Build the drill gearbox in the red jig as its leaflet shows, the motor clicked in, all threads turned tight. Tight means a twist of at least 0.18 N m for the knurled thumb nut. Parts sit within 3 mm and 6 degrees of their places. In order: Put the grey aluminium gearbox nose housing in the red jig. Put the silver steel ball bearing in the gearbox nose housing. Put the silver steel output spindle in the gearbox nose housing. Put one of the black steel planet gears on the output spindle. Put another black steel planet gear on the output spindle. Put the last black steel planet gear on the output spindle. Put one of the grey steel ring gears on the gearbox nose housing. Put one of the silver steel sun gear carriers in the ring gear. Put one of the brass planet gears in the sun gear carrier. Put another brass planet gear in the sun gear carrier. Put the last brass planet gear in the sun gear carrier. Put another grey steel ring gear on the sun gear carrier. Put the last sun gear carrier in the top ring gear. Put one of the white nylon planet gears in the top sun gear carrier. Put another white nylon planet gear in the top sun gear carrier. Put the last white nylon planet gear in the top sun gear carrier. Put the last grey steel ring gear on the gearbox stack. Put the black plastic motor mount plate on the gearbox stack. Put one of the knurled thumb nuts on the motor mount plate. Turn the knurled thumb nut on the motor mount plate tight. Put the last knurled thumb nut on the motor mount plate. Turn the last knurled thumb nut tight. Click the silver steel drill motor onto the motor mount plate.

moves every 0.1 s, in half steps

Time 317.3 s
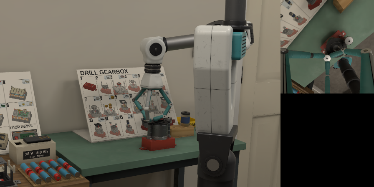C510 R513604658500600500567500426018t500485666i514507667m487508666e596516685

R501496499500632500500
R503496497500632500500
R503496497500630500500e507500498
R503496497500630500500
R503496497500630500500
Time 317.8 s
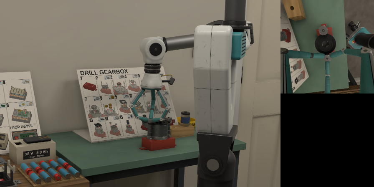C510 R513604658500600500476500403018t500485666i514507667m487508666e596517685

R503496497500632500500
R503496497500632500500
R503496497500624500500
R503496497500588500500
hold
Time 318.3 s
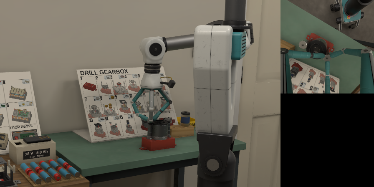C510 R513604658500600500412500453019t500485666i514507667m487508666e596516685

R503496497500516500500
Rt500505497m507493495
hold
hold
R503496497500486500500t500503499i496497498m504497498
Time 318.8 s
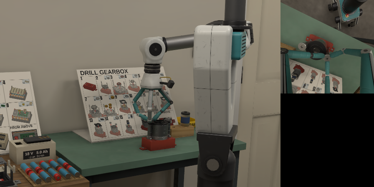C510 R513604658500600500410500457019t500484666i514507667m487508666e596516685

R503496497500466500500t500501500i500500501m501500500
R503496497500430500500t500499500i501500500m499501500
R503498497500396500500t500498500i502500500m499501500e507500498
R501498496500374500500t500497499i502500499m498501499
R500498497500366500500t500498500
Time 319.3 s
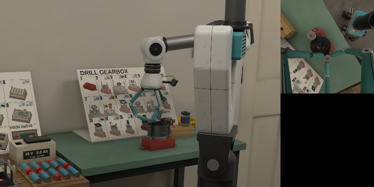C510 R513604658500600500453500412024t500482666i516508667m484509667e596517685

R501498496500364500500i501501500m499501500
R500498497500362500500m500501500
R501498496500362500500m499501500
R500498497500362500500t500499501m499500501
R500496497500364500500i501501501e508502500
